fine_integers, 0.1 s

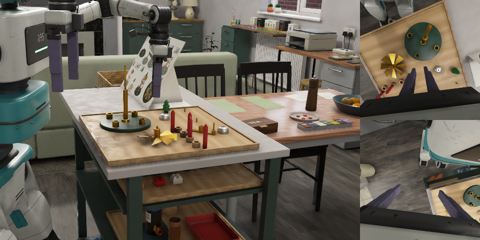R 259 -160 1124, 0 0 -100, 0 100 0, 128. L 440 271 997, -4 0 -100, -19 98 0, 27. Camera 568 -1217 1357, -3 96 -29, 100 4 3
25939,-15959,112361,8,31397,-2,12800,44002,27058,99679,3002,-30878,14,2707

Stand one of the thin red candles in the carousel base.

25934,-15989,112351,14,31410,14,12800,48170,24111,99379,3263,-30764,22,2707
